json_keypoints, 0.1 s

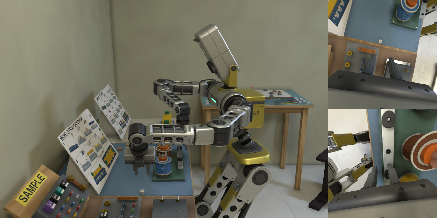R 271 6 70, 0 1 -100, 100 2 0, 29. L 501 380 147, -7 -41 -91, -99 17 0, 35. Base. Camera 555 1540 733, -12 -95 -28, -99 13 -2
{"right": {"points": [271.0, 4.8, 189.9, 246.5, 5.0, 69.9, 295.2, 6.0, 69.8]}, "left": {"points": [509.5, 430.1, 256.1, 473.7, 385.0, 147.2, 528.0, 375.7, 147.2]}, "base": [0.0, 0.0, 0.000]}

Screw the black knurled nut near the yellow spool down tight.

{"right": {"points": [278.6, -1.6, 188.9, 254.6, -2.2, 68.8, 303.4, -1.4, 68.9]}, "left": {"points": [509.6, 429.5, 256.3, 473.8, 384.5, 147.4, 528.0, 375.2, 147.3]}, "base": [0.1, -0.1, 0.000]}
